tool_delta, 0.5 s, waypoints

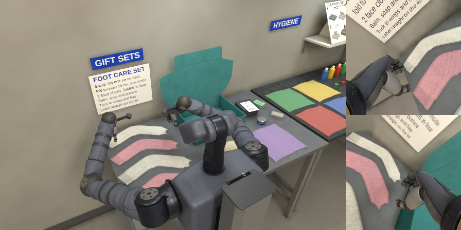R -32 858 1117, 0 100 0, -50 0 87, 43, tips 15 18 124, 21 76 125, 4 77 125, -12 77 122, -27 80 109. L -357 879 1036, 0 100 -1, 42 -1 -91, 43, tips 15 -18 124, 21 -76 125, 4 -77 126, -12 -78 122, -27 -80 109. Base. Camera 1809, -2 58 81, 100 3 0

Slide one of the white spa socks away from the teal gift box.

R545637560500500500502t500498500i500501500m500500500r500500500 L521401549501500500502t500502500i500499500m500500500r500500500 B500500500
